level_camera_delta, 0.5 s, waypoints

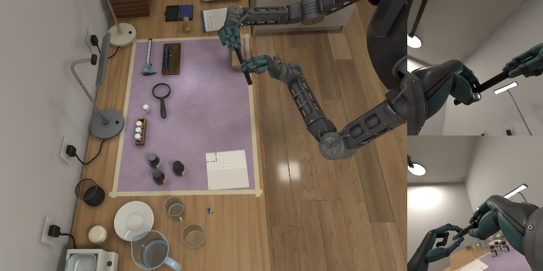R 57 977 897, 27 16 -95, -64 -70 -30, 11, tips 14 32 125, 24 58 126, 6 57 125, -10 41 61. L 88 991 802, -97 1 -23, -3 98 18, 12, tips 15 -32 124, 24 -59 126, 6 -60 125, -10 -43 56. Base. Camera 1243, -6 88 47, 100 7 0

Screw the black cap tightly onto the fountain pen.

R501499499529518398489t501505499i499496499m500498500r500500500 L500500500500500500488t503485496i498507498m500505498r500500500 B500500500
